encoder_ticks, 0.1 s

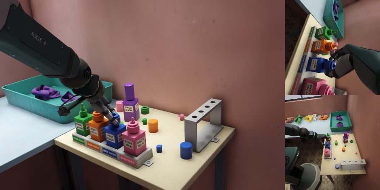R joints -21 -2 129 7 -44, 507 157 922, 41 -29 -87, 58 81 0, 33, tips 15 22 125, 24 70 126, 6 70 125. Torso joints 469. Base. Camera 7 -395 1269, 71 61 -35, 63 -78 -7
1810,2021,3520,2123,1550,33,15,22,125,24,70,126,6,70,125,469,0,0,2048

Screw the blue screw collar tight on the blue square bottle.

1826,2044,3467,2212,1719,16,16,32,123,23,66,125,6,65,124,469,0,0,2048
